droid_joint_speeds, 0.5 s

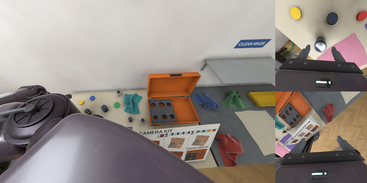R joints 2 146 17 106 -84 58 117, 379 -342 537, 0 0 -100, 0 -100 0, 110. L joints 85 134 -121 104 -56 -4 47, 69 584 92, 0 0 -100, -17 -99 0, 75. Torso joints 830. Base. Head 32 54. Camera 114 39 731, 50 30 -81, 52 -85 0

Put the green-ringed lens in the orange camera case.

[0.00, 0.00, -0.01, 0.00, 0.00, 0.00, 0.00, 0.00, 0.14, -0.10, -0.27, -0.17, 0.17, -0.02, -0.05, 0.32, -0.001, 0.000, 0.000, 0.000, 0.00, 0.00]
